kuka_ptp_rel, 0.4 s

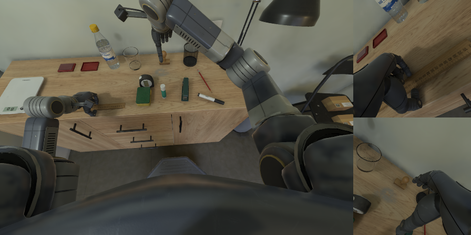R joints 3 80 -59 76 37 -98 56, 577 25 186, 0 0 -100, 100 0 0, 96, tips 15 -12 123, 21 106 124, 4 106 125, -13 107 122, -28 104 102. L joints 97 44 -85 111 44 -71 4, 431 363 -4, 0 0 -100, -100 0 0, 18, tips 17 -24 107, 17 -68 108, 6 -45 64, -10 -41 57, -22 -41 52. Torso joints 496. Camera 94 -3 535, 43 -3 -90, -8 -100 0

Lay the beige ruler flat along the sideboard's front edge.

L: PTP_REL {A1 -0.11, A2 0.03, A3 0.06, A4 -0.03, A5 0.00, A6 -0.03, A7 0.05}
L: GRIP(23.6)
L: SET_thumb({thumb_x -0.4, thumb_y 8.0, thumb_z 1.7})
L: SET_index({index_x -0.9, index_y -9.1, index_z 1.6})
